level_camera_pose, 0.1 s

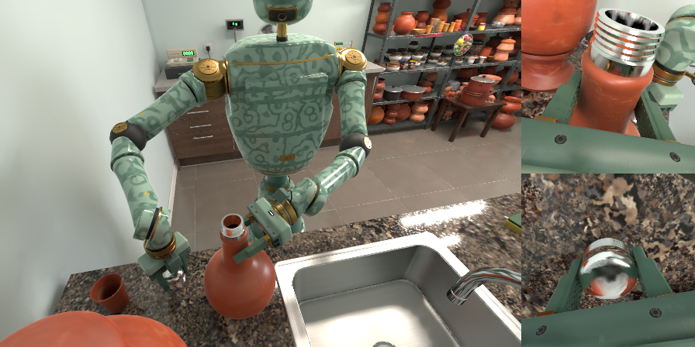R -247 614 362, 1 100 -2, 66 1 75, 53. L -73 445 333, -84 20 -50, -51 0 86, 57. Camera 655, -2 60 80, 100 3 0
R438654340501600498566501575053 L482611333416520450449500586057

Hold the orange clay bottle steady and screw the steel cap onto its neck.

R439643340499600491558508581043 L482611333416520449448500586047
